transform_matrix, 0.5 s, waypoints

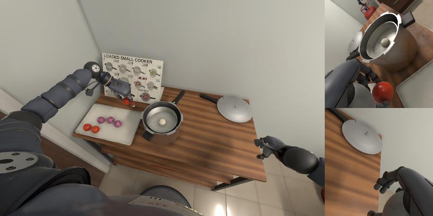R 437 -361 132, -1 0 -100, 96 -27 -1, 42, tips 14 18 124, 24 75 126, 7 76 125, -10 40 66, -21 39 59. L 525 339 179, 17 1 -99, -4 100 0, 22, tips 15 -21 124, 16 -72 125, 7 -45 63, -10 -42 56, -22 -42 51. Base. Camera 122 20 727, 58 16 -80, 26 -96 0
right matrix: 0.265 0.964 -0.008 0.437 0.964 -0.265 -0.004 -0.361 -0.006 -0.007 -1.000 0.132; gripper: 0.042; thumb: 0.014 0.018 0.124; index: 0.024 0.075 0.126; middle: 0.007 0.076 0.125; ring: -0.010 0.040 0.066; little: -0.021 0.039 0.059
left matrix: -0.985 -0.040 0.166 0.525 -0.039 0.999 0.009 0.339 -0.167 0.002 -0.986 0.179; gripper: 0.022; thumb: 0.015 -0.021 0.124; index: 0.016 -0.072 0.125; middle: 0.007 -0.045 0.063; ring: -0.010 -0.042 0.056; little: -0.022 -0.042 0.051
base: 0.000 0.000 0.000

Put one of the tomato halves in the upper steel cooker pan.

right thumb: 0.015 0.018 0.124; index: 0.024 0.075 0.125; middle: 0.007 0.075 0.125
left matrix: -0.964 0.211 0.163 0.538 0.207 0.977 -0.039 0.146 -0.168 -0.004 -0.986 0.182; gripper: 0.007; thumb: 0.016 -0.032 0.122; index: 0.016 -0.061 0.123; middle: 0.007 -0.044 0.063; little: -0.021 -0.041 0.051
